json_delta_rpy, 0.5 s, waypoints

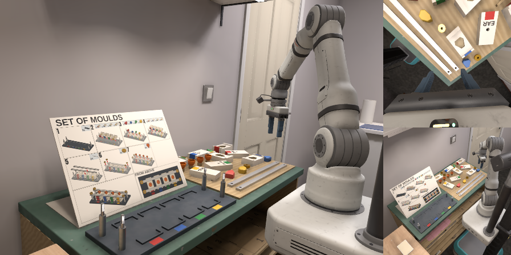R 408 -354 1050, 0 0 -100, 81 -58 0, 67. Base. Camera -123 848 1286, 64 -75 -18, -75 -66 6

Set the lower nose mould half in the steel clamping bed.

{"arm": {"position": {"x": 84.0, "y": 18.8, "z": -110.4}, "rotation": {"roll": -0.3, "pitch": -0.2, "yaw": 34.8}}, "base": {"forward": -0.1, "left": 0.0, "turn_left": 0.0}}
